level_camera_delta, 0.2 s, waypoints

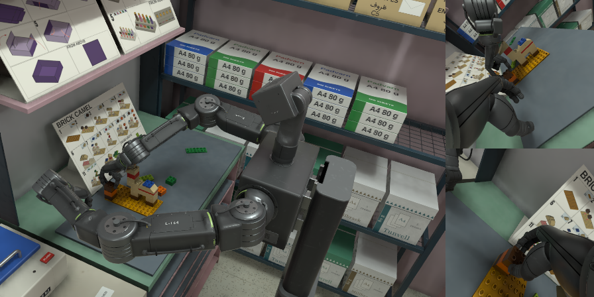R -274 945 1091, 0 100 0, -93 0 36, 26, tips 12 21 104, 20 59 105, 5 60 105, -9 36 47, -18 35 43. L -326 921 915, 0 100 0, -37 0 -93, 44, tips 12 -11 104, 20 -67 105, 5 -67 105, -8 -34 55, -18 -32 49. Base. Camera 1024, 8 56 83, 99 -14 0

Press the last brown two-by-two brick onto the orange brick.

R500509500500500500485t502521493i498489497m500490497r500500500l501499501 L500500500500500500501t500500500i500500500m500500500r500500500l500500500 B500500500
